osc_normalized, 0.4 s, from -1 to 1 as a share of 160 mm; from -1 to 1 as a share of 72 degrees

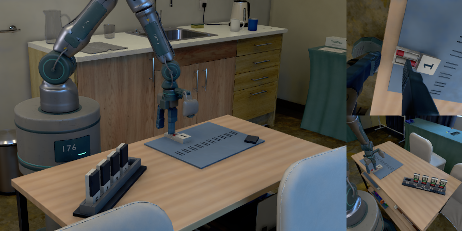R 290 369 40, 3 0 -100, 98 18 3, 55. Base. Camera 1773 -577 697, -80 51 -32, 53 84 2

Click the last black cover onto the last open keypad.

[0.125, 0.200, 0.101, 0.005, 0.000, 0.360, -0.22, 0.000, 0.000, 0.000]
